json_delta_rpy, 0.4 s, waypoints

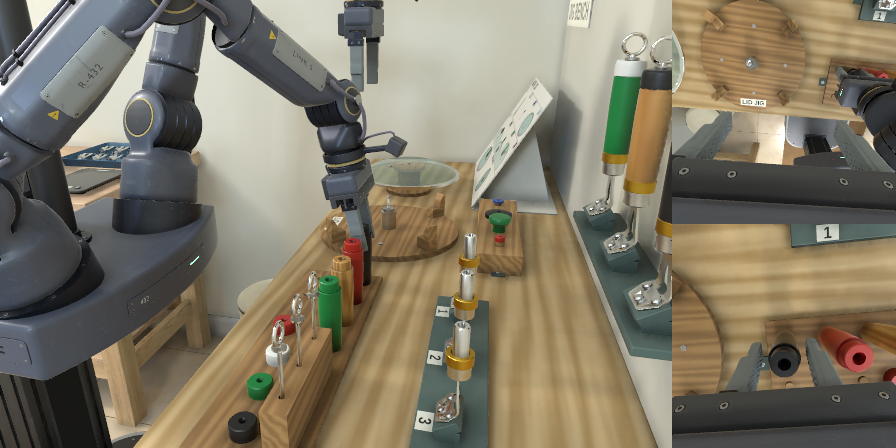R 460 134 84, 21 0 -98, 0 -100 0, 46. L 428 295 321, 0 0 -100, 0 -100 0, 110. Base. Camera 637 -640 421, -26 89 -37, 96 27 -3

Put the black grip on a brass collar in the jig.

{"right": {"position": {"x": -0.2, "y": -0.1, "z": -27.9}, "rotation": {"roll": 0.2, "pitch": 0.3, "yaw": 0.0}, "grip": 0.05}, "left": {"position": {"x": 0.1, "y": -0.2, "z": 0.0}, "rotation": {"roll": 0.1, "pitch": -0.1, "yaw": 0.0}}, "base": {"forward": -0.1, "left": -0.1, "turn_left": 0.0}}
